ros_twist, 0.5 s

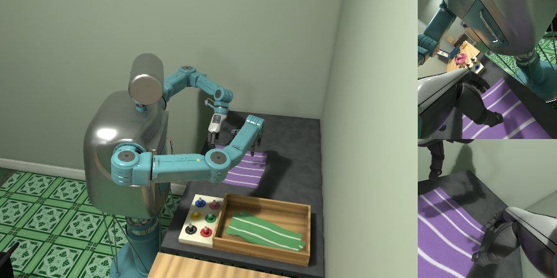R 525 179 119, 0 0 -100, 25 97 0, 65, tips 15 7 124, 21 86 126, 4 87 126. L 341 221 120, 0 0 -100, 25 97 0, 65, tips 15 -7 124, 21 -87 126, 4 -86 125. Base. Camera 435 -1082 1072, -8 81 -58, 100 7 -4

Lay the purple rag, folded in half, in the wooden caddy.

right_twist: {linear: {x: 0.010, y: 0.005, z: -0.101}, angular: {x: 0.02, y: 0.00, z: 0.00}}
right_gripper: {position: 0.065}
right_thumb: {thumb_x: 0.000, thumb_y: 0.000, thumb_z: 0.000}
right_index: {index_x: 0.000, index_y: 0.000, index_z: 0.000}
right_middle: {middle_x: 0.000, middle_y: 0.000, middle_z: 0.000}
left_twist: {linear: {x: 0.008, y: 0.000, z: -0.100}, angular: {x: -0.01, y: 0.02, z: 0.00}}
left_gripper: {position: 0.065}
left_thumb: {thumb_x: 0.000, thumb_y: 0.000, thumb_z: 0.000}
left_index: {index_x: 0.000, index_y: 0.000, index_z: 0.000}
left_middle: {middle_x: 0.000, middle_y: 0.000, middle_z: 0.000}
cmd_vel: {linear: {x: 0.000, y: 0.000}, angular: {z: 0.000}}
